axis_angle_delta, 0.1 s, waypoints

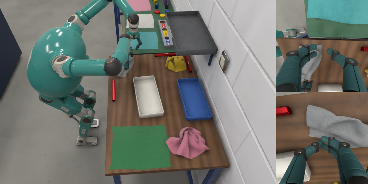R 436 -68 49, -2 2 -100, 4 100 2, 0, tips 0 -4 144, 12 6 146, -12 6 146. L 495 128 73, -3 1 -100, 100 -3 -3, 26, tips 0 22 145, 12 -21 146, -12 -21 146. Base. Camera 460 -1210 1045, 3 68 -74, 100 -6 -1

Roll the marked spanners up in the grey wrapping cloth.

right position: -0.2 0.0 -0.1; rotation: 0.08 0.04 1.00 9.1; gripper: 0.0; thumb: 0.0 0.1 0.0; index: 0.0 -0.1 0.0; middle: 0.0 -0.1 0.0
left position: -0.1 -0.8 -0.3; rotation: 0.06 0.76 -0.65 0.1; gripper: 1.9; thumb: 0.0 -0.3 0.0; index: 0.0 0.2 0.0; middle: 0.0 0.3 0.0
base: 0.0 0.1 0.0
